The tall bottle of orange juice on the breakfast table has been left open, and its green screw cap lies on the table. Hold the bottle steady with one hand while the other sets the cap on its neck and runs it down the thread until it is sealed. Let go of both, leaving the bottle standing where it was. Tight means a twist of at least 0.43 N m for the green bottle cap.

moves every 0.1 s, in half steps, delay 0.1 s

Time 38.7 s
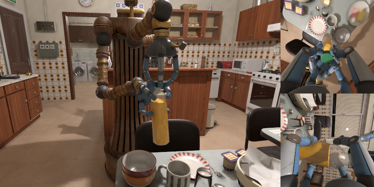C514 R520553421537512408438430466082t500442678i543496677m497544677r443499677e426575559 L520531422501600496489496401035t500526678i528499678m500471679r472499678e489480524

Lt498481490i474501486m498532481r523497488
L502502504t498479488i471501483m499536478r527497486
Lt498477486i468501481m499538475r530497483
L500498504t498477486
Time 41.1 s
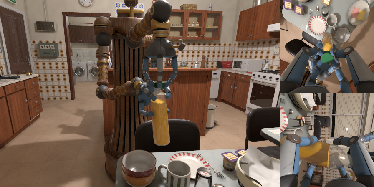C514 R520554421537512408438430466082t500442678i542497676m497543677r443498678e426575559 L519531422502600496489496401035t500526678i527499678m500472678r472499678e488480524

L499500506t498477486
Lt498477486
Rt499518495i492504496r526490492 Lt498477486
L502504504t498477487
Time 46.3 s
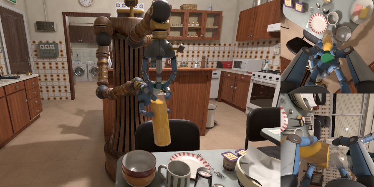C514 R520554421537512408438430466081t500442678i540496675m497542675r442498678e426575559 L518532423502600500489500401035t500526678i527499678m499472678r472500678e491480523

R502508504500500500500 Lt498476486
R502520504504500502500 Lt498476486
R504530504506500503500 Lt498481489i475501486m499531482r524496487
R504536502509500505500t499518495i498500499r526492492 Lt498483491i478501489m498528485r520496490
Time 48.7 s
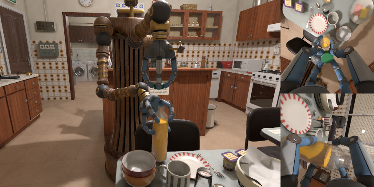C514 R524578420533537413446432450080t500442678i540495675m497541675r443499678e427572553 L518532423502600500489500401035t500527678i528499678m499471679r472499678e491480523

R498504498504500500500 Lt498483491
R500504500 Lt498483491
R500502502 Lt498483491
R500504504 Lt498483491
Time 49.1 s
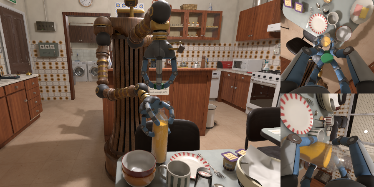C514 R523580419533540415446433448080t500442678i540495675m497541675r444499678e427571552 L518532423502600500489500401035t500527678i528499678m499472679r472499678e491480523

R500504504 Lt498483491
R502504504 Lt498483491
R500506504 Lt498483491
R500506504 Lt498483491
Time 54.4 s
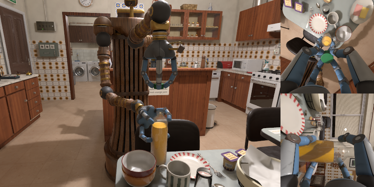C514 R521585423538507408436430469104t500439679i560500679m500561679r435500679e430580571 L518532423502600500489500401035t500527678i528499678m499472679r472499678e491480523

Ri496500500m500501500 Lt498483491
R500498502t500501500i499500500m500498500r502500500 Lt498483491
Rt500510499i488500498m500487498r513500499 Lt498483491
Rt500517496i478500494m500476494r524500495 Lt498483491
Rt500520495i472500492m500471492r528499493 Lt498483491
Rm501473492r525498494 Lt498483491
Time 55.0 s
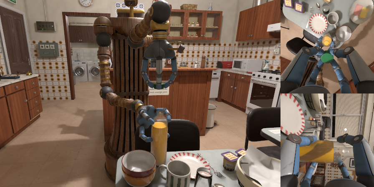C514 R521585423538507408436430469098t500441679i556500678m499559679r439501679e430580571 L518532423502600500489500401035t500527678i528499678m499472679r472499678e491480523

Rr522497495 Lt498483491
Ri476502493m502475493 Lt498483491
Rt500515496r521496495 Lt498483491
Lt498483491
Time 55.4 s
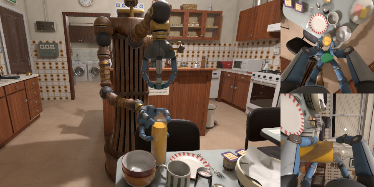C514 R521584423538507408436430469093t500444678i553499678m499556678r442502678e430579571 L518532423502600500489500401035t500527678i528499678m499472679r472499678e491480523

L502506504t498483491
L504518502t498483491
L506534503t498483491
Ri477503493m503476493r521496495 L508546501500500502500t498483491
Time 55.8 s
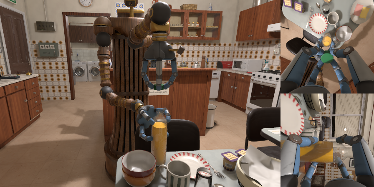C514 R521584423538507408436430469092t500445678i553499678m499556678r442502678e430579571 L519534423502600500489500401035t500527678i528499678m499472679r472499678e491481523

L510550501t498483491
L510550501t498483491
L508550503t498483491
L506544503498500502500t498483491
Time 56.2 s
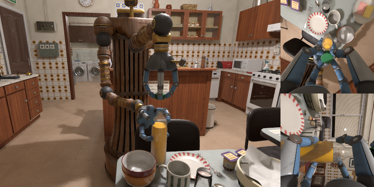C514 R521584423538507408436430469092t500445678i553500678m499556678r442502678e430579571 L520545422501600500489500401035t500527678i528499678m499472679r472500678e492487523

L504538502t498483491
Rm504476493r521495495 L502532502t498483491
L502526502t498483491e511504495
L502520502t498483491e513504493
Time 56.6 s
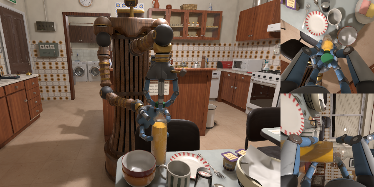C514 R521584423538507408436430469092t500445678i553499678m499556678r442502678e430579571 L521554422500600500489500401035t500527678i528499678m499472679r472500678e493492523

Ri477504493r521494495 L500510502t498482490i476501487m498531482r522497489e513504493
Lt498483491i477501488m498529483r521497490
L502498504t498483491
Lt498483491
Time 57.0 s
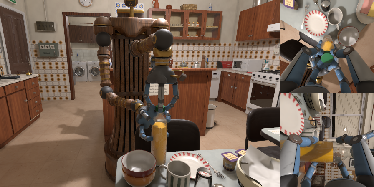C514 R521584423538507408436430469092t500445678i553500678m499556678r442501678e430579571 L521558422500600500489500401035t500527678i528499678m499472679r472500678e493493524

Lt498483491
L500500502t498483491
L500502500t498483491
Ri477505493m505476493 L502506500t498483491
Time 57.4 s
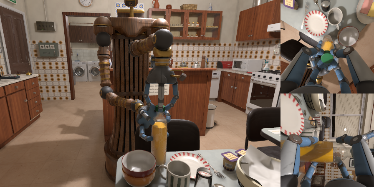C514 R521584423538507408436430469092t500445678i553500678m499556678r442501678e430579571 L521558422500600499489500401035t500527678i528499678m499472679r471500679e493493524

L502508502t498483491
L502510504t498483491
L500508504t498483491
L500508504t498483491
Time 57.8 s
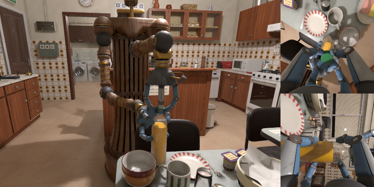C514 R521584423538507408436430469092t500445678i553500678m500556678r442501678e430579571 L521560422500600500489500401035t500527678i528499678m499472679r471500679e493494524

Ri477505492r521493494 L500510502t498483491
L502510502t498483491
L502510504t498483491
L502510504t498483491
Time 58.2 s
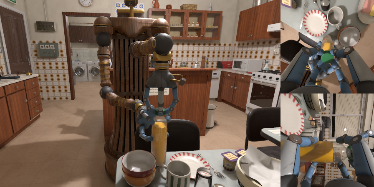C514 R521584423538507408436430469092t500445678i553500678m500556678r442501678e430579571 L521562422500600500489500401035t500527678i528499678m499472679r471500679e494495524

L502510502t498482491i476501487m498530483r522497489
R500498502 L502498502t498480489i473501484m498534479r526497486
Lt498480489
Ri477506492m506476493r520493495 Lt498480489
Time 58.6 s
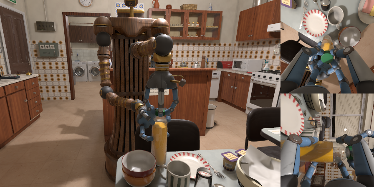C514 R521584423538507408436430469092t500445678i553500678m499556678r442501678e430579570 L521563422500600499489499401035t500527678i528499678m499472679r472500679e494496524

L500498504t498480489i473501485
Lt498480489
Lt498480489
L502498502500514500500t498483491i478501488m498529483r521497489
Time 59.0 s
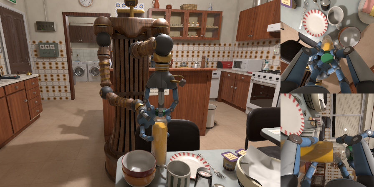C514 R521584423538507408436430469092t500445678i553500678m499556678r442500678e430579571 L521563422500600499489499401035t500527678i527499678m499472678r472500678e494496524

L502498502500540500500t498483491
L500498502500566500500t498483491
L500498504500584500500t498482490i476501487m499531482r523496488
L500500504500592500500t498479489i472501484m499534479r527496486
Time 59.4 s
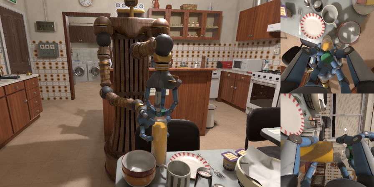C514 R521584423538507408436430469092t500445678i553500678m499555678r442500678e430579571 L521563422500600500469500405035t500527678i527499678m499472679r471500679e494497524

L500500504500594500500t498477486i469501481m499537476r530496483
Ri476506492m507476493 L502500504500594500500t498476486
L502498504500594500500t498476486
L502498504500596500500t498477487
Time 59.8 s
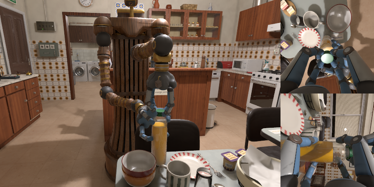C514 R521584423538507408436430469092t500445678i553500678m499555678r442500678e430579571 L521563422500600500411500454035t500526678i527499678m499472678r472500678e496500524

L502500504500598500500t498477487
L502500504500598500500t498477487e512504497
L502498504500598500500t498477487i469502482m500537477
L500498504500600500500t498477487
